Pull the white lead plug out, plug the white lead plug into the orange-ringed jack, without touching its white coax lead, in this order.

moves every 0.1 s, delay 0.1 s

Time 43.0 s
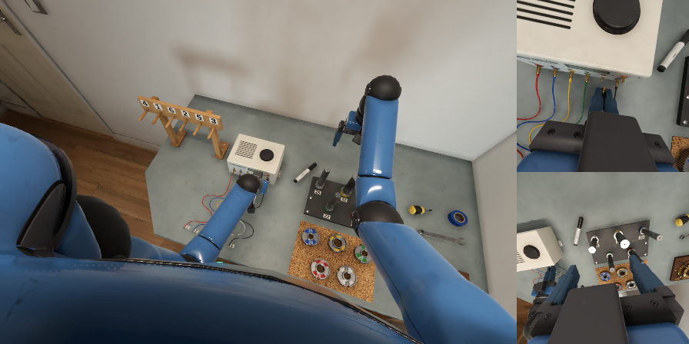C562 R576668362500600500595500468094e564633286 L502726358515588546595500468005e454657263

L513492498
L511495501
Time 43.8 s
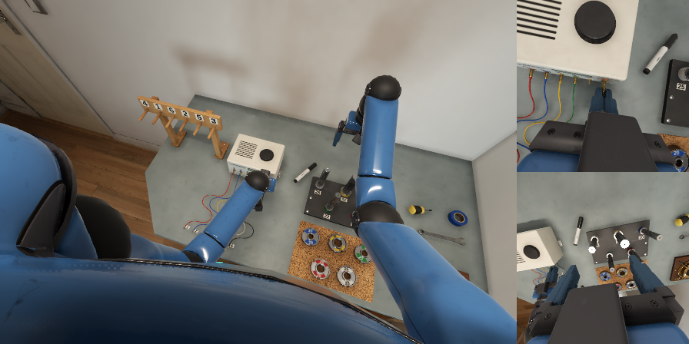C562 R576668362500600500595500468094e564633286 L508722358515588546595500468005e456657265

hold
L501500502
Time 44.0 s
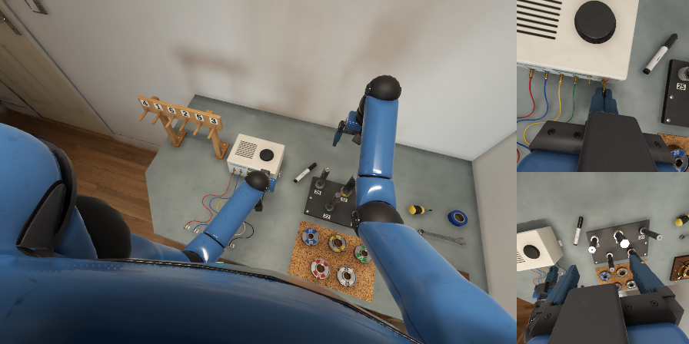C562 R576668362500600500595500468094e564633287 L508722358515588546595500468005e456657265

L501500504
L501499504
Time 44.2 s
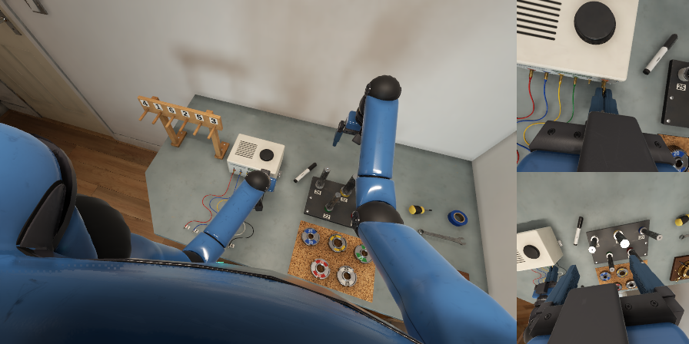C562 R576668362500600500595500468094e564633287 L508722359515588546595500468005e456657266

L501499504
hold
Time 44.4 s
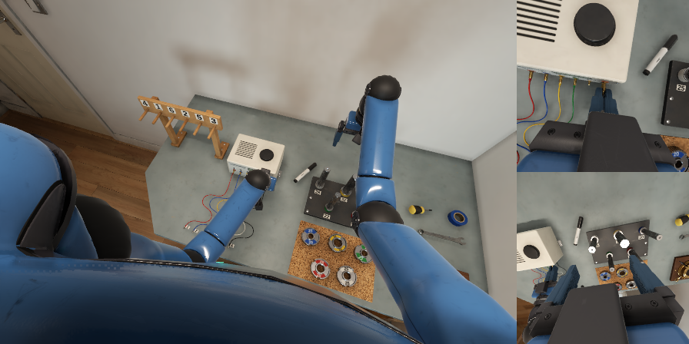C561 R576668362500600500595500468094e564633287 L508722359515588545595500468005e456657266

hold
hold
L502499505
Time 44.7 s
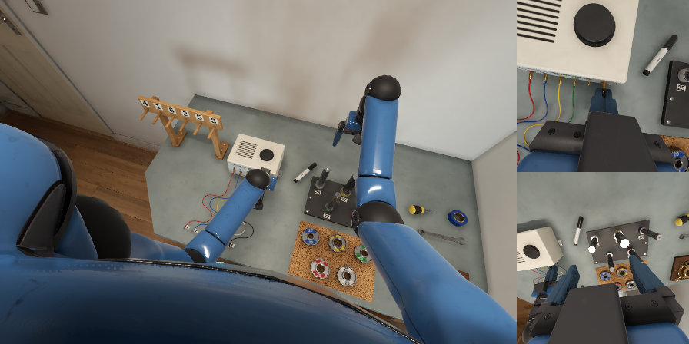C561 R576668362500600500595500468094e564633287 L509722360515588545595500468005e457657267

L502499507
L502499507
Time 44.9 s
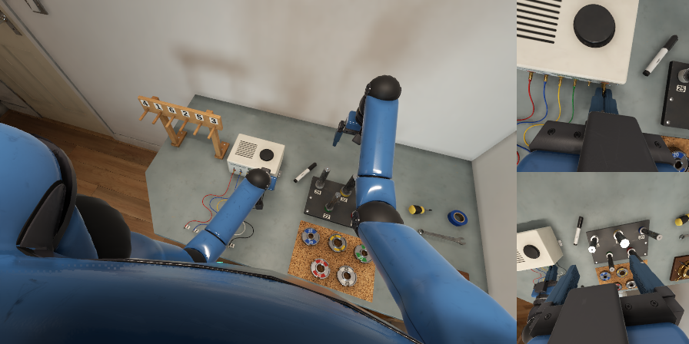C561 R576668362500600500595500468094e564633287 L509722360515588545595500468005e457657267

L502499508
hold
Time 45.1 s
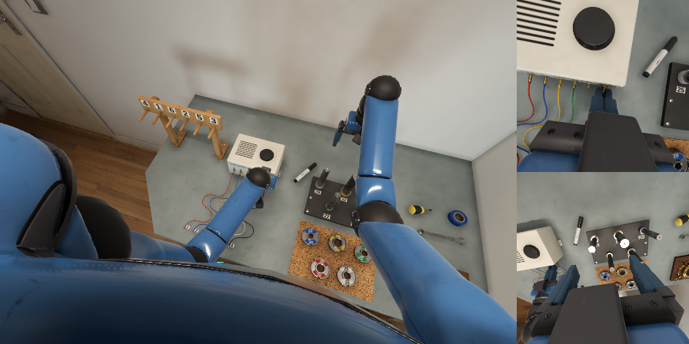C561 R576668362500600500595500468094e564633287 L509722361515588545595500468005e458657268

hold
L501499503
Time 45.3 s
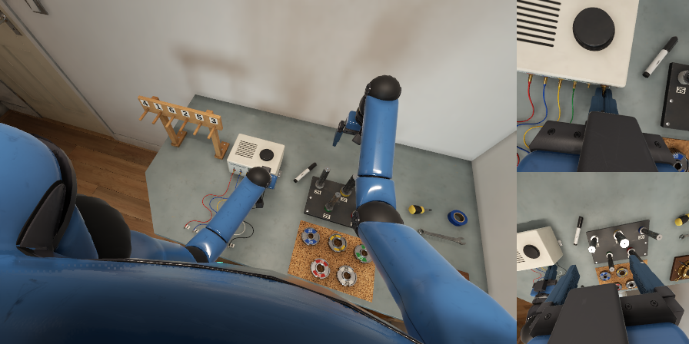C561 R576668362500600500595500468094e564633287 L509722361515588545595500468005e458657269

L500499501
L500499500
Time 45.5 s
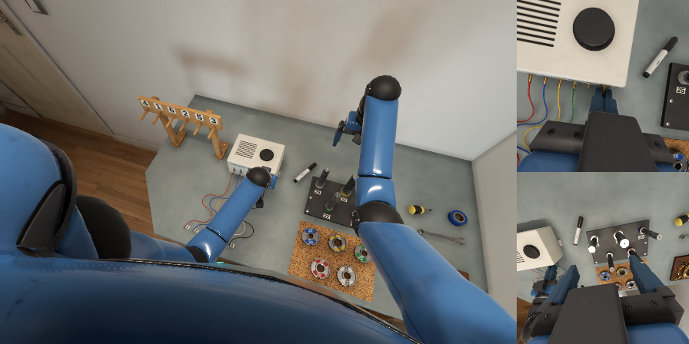C561 R576668362500600500595500468094e564633287 L509722361515588545595500468005e458657268

L500499499
hold
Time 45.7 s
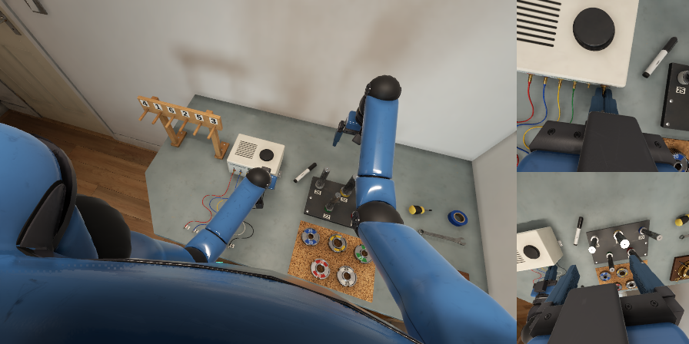C562 R576668362500600500595500468094e564633286 L509722360515588545595500468005e457657267

L500499499
hold
hold
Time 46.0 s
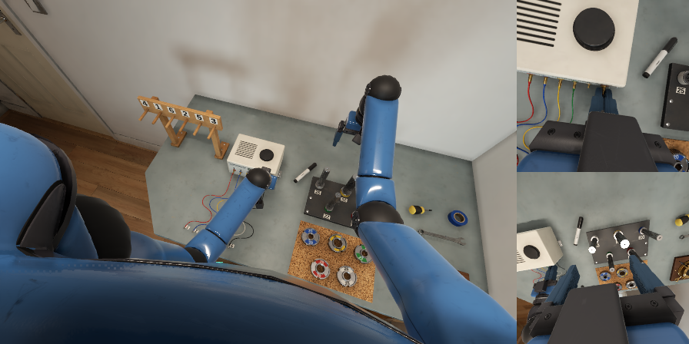C562 R576668362500600500595500468094e564633286 L509722360515588546595500468005e457657267

hold
L500499500500500500515
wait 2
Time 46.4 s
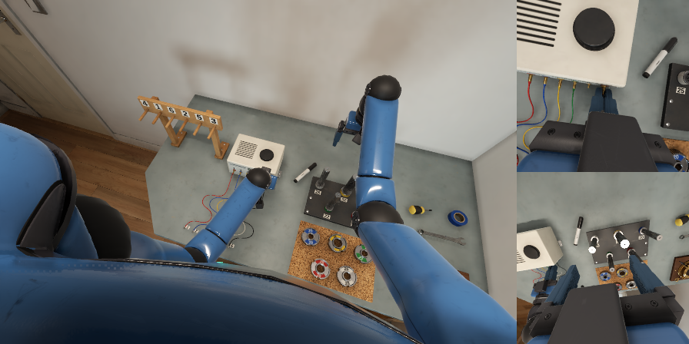C562 R576668362500600500595500468094e564633286 L509722361515588546595500468005e457657267

hold
L500499500
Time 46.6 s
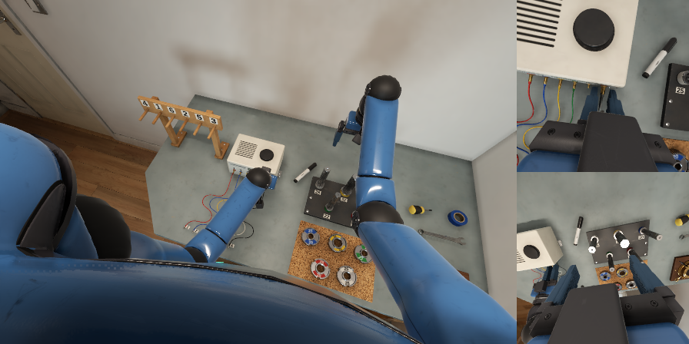C561 R576668362500600500595500468094e564633287 L509722361515588546595500468020e457657268

L499491498
L498480495500500500540
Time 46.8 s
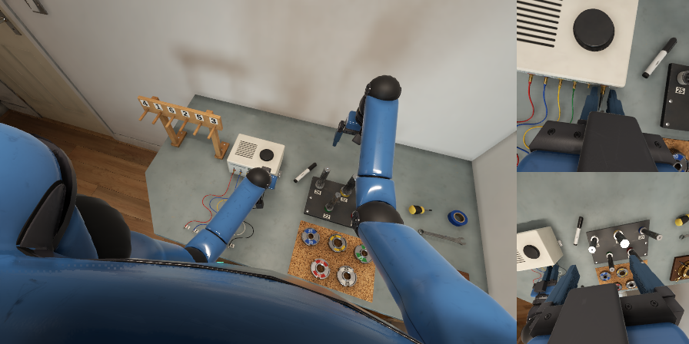C562 R576668362500600500595500468094e564633286 L509721361515588546595500468020e457657267

L497468490
L496459486
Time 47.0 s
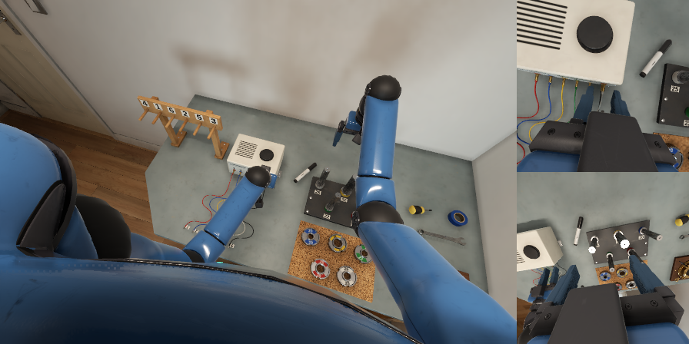C562 R576668362500600500595500468094e564633286 L508716359515588546595500468041e456657266

L494457483
L494459483
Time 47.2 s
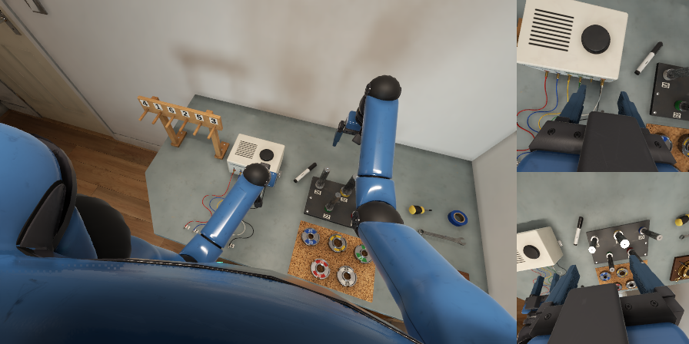C562 R576668362500600500595500468094e564633287 L507706356515587546595500468060e455657263

L495467486
L497477489
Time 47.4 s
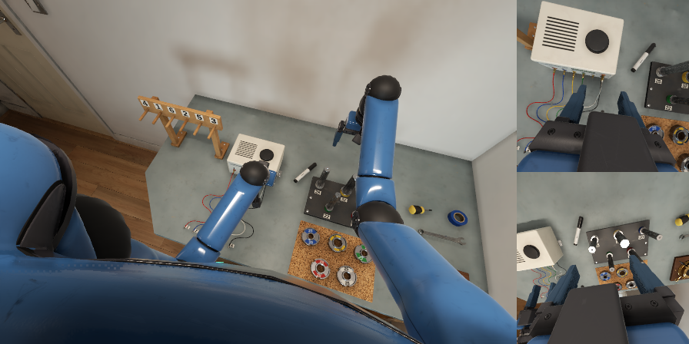C561 R576668362500600500595500468094e564633287 L506697352516587546595500468060e453657260

L499488494
hold
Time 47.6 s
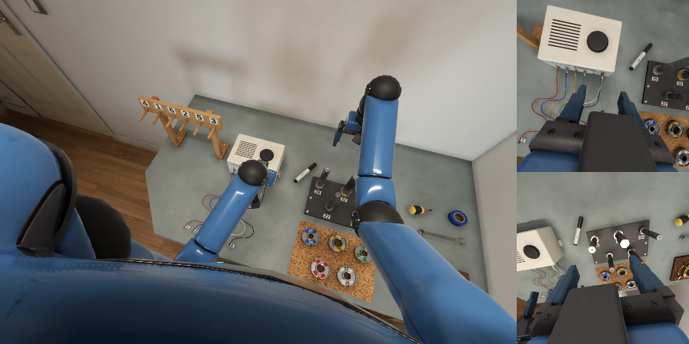C562 R576668362500600500595500468094e564633287 L506693350515587546595500468060e452657259

hold
hold
hold
